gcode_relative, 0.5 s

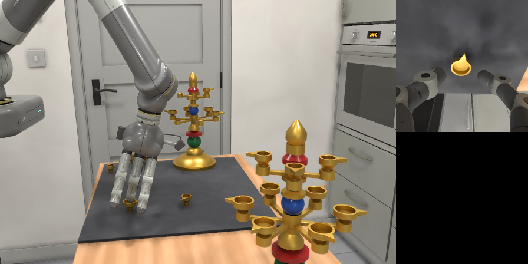R 486 -202 70, -26 0 -97, 2 -100 0, 44, tips 0 -35 176, 30 124 158, 0 33 178, -30 122 159. Base. Camera 616 -1077 438, 4 97 -25, 100 -5 -2

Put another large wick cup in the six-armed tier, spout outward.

G91 G1 X-6.7 Y0.0 Z-24.6 A0.0 B0.0 C0.0 S33.8
M100 (thumb) 0.0 4.1 0.1
M100 (middle) 0.0 -5.1 0.1
